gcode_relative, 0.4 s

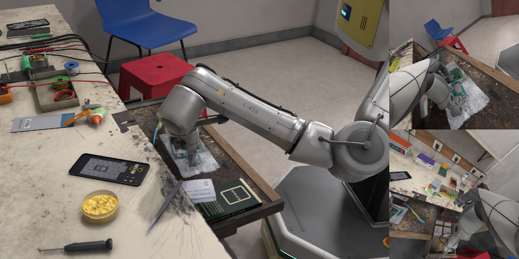R 594 -58 1029, 0 0 -100, 100 0 0, 104, tips 9 -10 133, 25 112 135, 7 113 135, -11 113 131. L 604 223 714, -14 -3 -99, -8 100 -2, 26, tips 15 -21 122, 17 -80 124, 7 -47 79, -11 -44 70. Camera 707 1019 1323, -12 -82 -55, -99 13 1

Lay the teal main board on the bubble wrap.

T2 G91 G1 X1.0 Y0.1 Z18.8 A0.0 B0.3 C1.3 S30.4
T2 M100 (thumb) -0.1 4.4 2.0
T2 M100 (index) 0.4 -4.9 2.0
